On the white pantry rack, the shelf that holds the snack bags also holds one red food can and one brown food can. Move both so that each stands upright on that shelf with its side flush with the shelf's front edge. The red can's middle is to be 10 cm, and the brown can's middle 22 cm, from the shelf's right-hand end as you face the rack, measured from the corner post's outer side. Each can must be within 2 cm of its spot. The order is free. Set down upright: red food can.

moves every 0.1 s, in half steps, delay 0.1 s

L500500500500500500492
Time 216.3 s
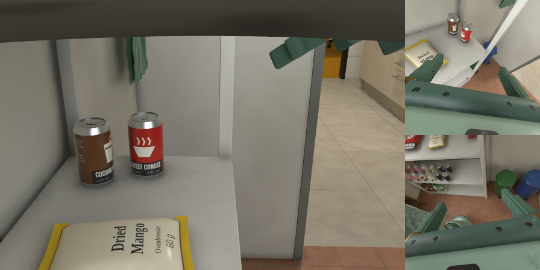C521 R607523459429567477472503596110e672539514 L529517370447555565575495566110e547549299

L492512497500502500500
L481532493498506500485
L465556492496510499500
L454574497494512499492
L451584504494512499500
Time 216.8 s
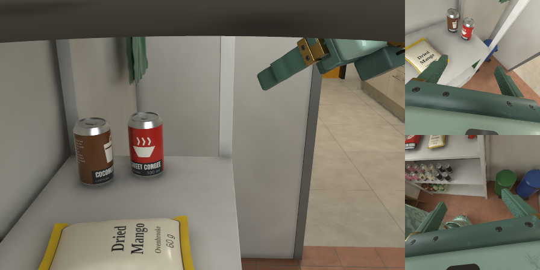C521 R606523459429567477472503596110e672539514 L524526370451556567579496562085e550557299

L449590512496512499500
L452590523496510499500
L453590531494508499500
L453586541492506499500
L454582549492504499500e497518518
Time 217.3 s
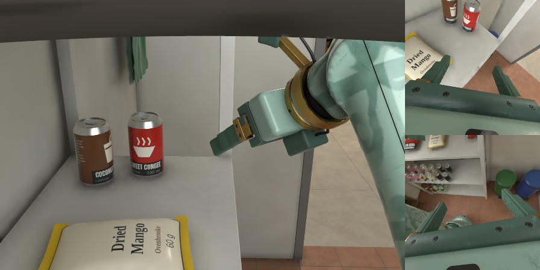C521 R606523459429567477472503596110e672539514 L511549375458560568584497554085e560573301

L453578557492502499500
L452570563490500496500
L449560569489498494500
R502498498 L448552575485498494500
L448540577483498491500e422452546
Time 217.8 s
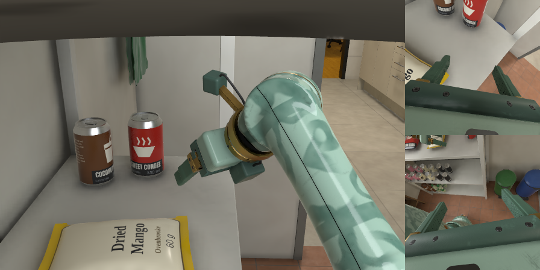C521 R606523459429567477472503596110e672539514 L497569392462568562585499553085e554572306

L446528575479498489500e417446564
L444516570478496486500e421448581
L446502560476494486500e429454592
L455492552476494486500e443460592
L468488537481496489500e458460574
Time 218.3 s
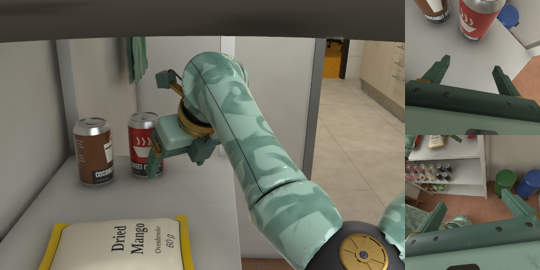C521 R607523459429567477472503596110e672539514 L483575409469584546583500556085e534560324

L478488523487496492500e472464548
L489492508492498497500
hold
hold
hold
hold
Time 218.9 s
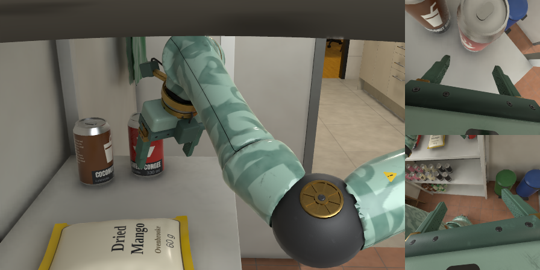C521 R607523459429567477472503596110e672539514 L479573413473589538582500557085e527553335

R500500500 L500498500
L500496498
hold
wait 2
L492498515498496498500e493490517
L481496529496492497500e486480536
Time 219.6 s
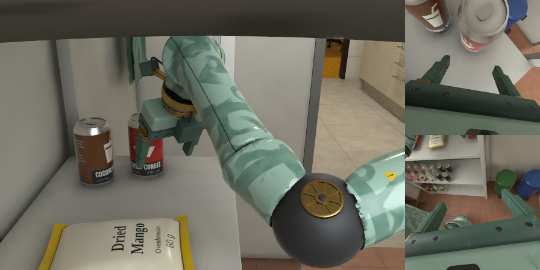C521 R606523459429567477472503596110e672539514 L479573413473589538582500558085e527553335

L471496542496490497500e484472550
L467496543496490497500e485470554
L467494543496492497500e487470557
L467496541498494500500e490472553
L472498534e494478541
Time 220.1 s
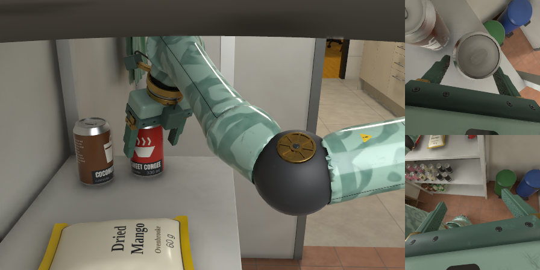C521 R607523459429567477472503596110e672539514 L471572424473591532577500564085e524546348

L482496522500498500500
L493496509
L497498504
hold
L500500500500500502460
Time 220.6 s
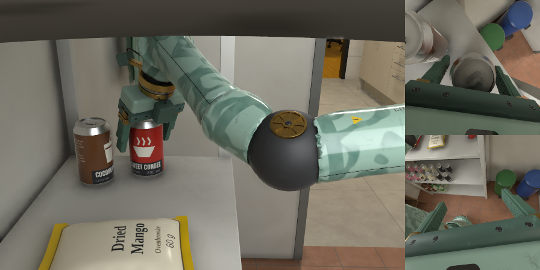C521 R606523459429567477472503596110e672539514 L467572428473591532576500565085e523543355

L500498498500500500460
L502498498500500500460
L502498498500500500490
L502496500500500500490
L500482500500500500490
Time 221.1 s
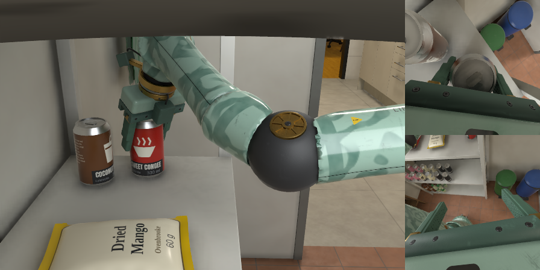C521 R606523459429567477472503596110e672539514 L467572428473591532576500565064e523543355

L500470500
L502472498
L502486498
L500494498
hold
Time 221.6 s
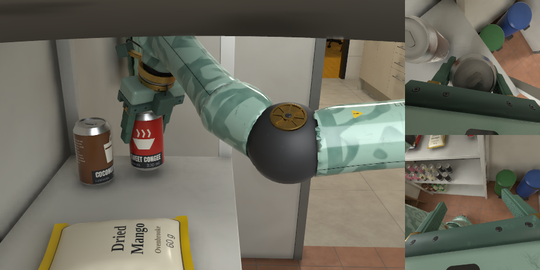C521 R606523459429567477472503596110e672539514 L467568428473591531576500565064e522541355

hold
hold
L524496500
L547496499
L573496499
L587496499500498498500
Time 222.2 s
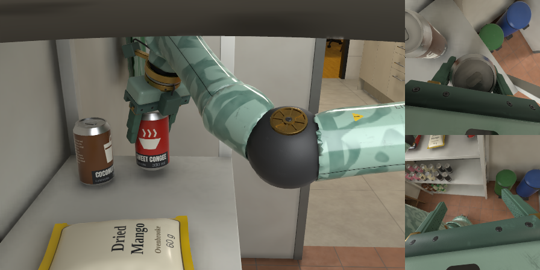C521 R606523459429567477472503596110e672539514 L472568428472591532576501565064e523542353

L597498501
L597498501
L587502499500498500500
L569508499
L545512499
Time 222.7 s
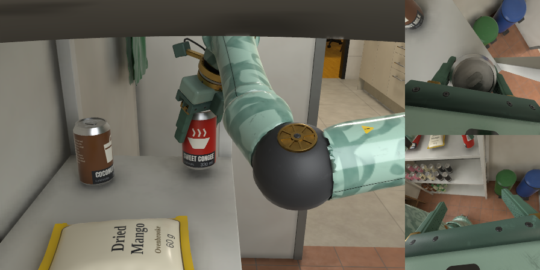C521 R606523459429567477472503596110e672539514 L494568429472591531575501566064e523544346

L527512498500500498500
L512512500
L504512499
L502508498
hold
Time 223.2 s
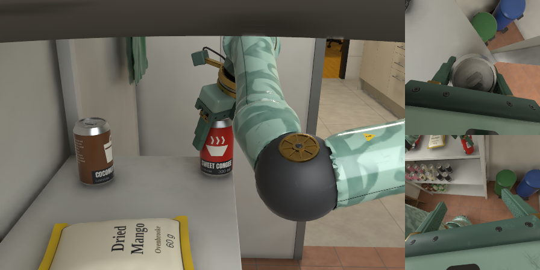C521 R606523459429567477472503596110e672539514 L501572429472591531575500566064e524546344

hold
L500496498
hold
L500496500
hold
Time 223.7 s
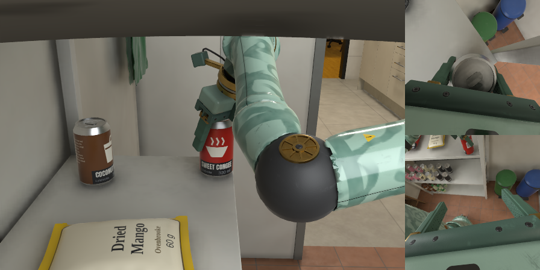C521 R606523459429567477472503596110e672539514 L501572429472591531575500566064e524546344

L502498500500500500523
hold
hold
hold
hold
L510500489
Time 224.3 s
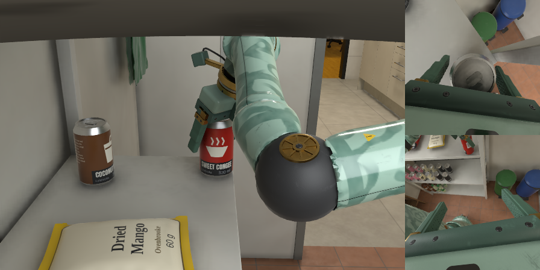C521 R606523459429567477472503596110e672539514 L501572429472591531575500566087e524546344

L520498475
L526496453500498500500
L524492435500496500500
L512492423500494500500
L494494420500492500500
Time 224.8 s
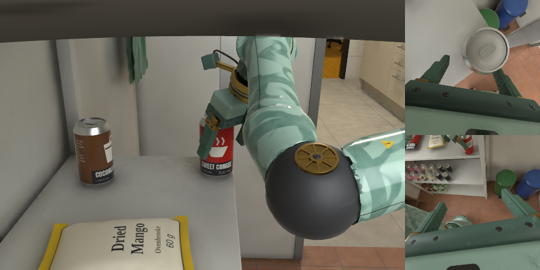C521 R606523459429567477472503596110e672539514 L506571418471591531573500568087e525545335

L481496428500492500500
L476496444500494500500
L483498465
hold
L498498498
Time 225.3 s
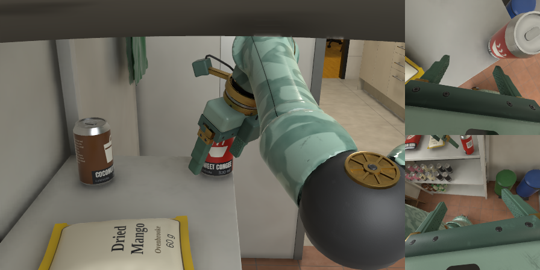C521 R607523459429567477472503596110e672539514 L502570404470590530570500571087e530540320

hold
L500498498500498500504
L485500494
L463500490500494500504
L434500492500492500500
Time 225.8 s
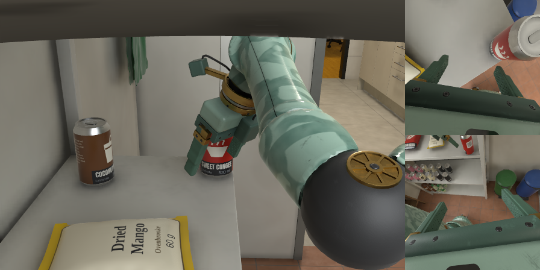C521 R607523459429567477472503596110e672539514 L499570403469591529569500572096e530540319

L415500499500490500504
L403500509502488502500
L398500516502486502500
L402502521501488504500
L405502524501488504500
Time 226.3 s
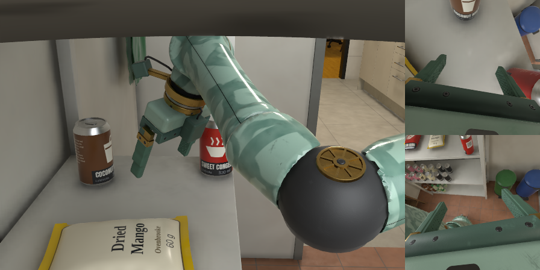C521 R607523459429567477472503596110e672539514 L476571405467590527561499579099e527542327

L420500520501490504500
L439498517500492502500
L464498511
hold
L498498500
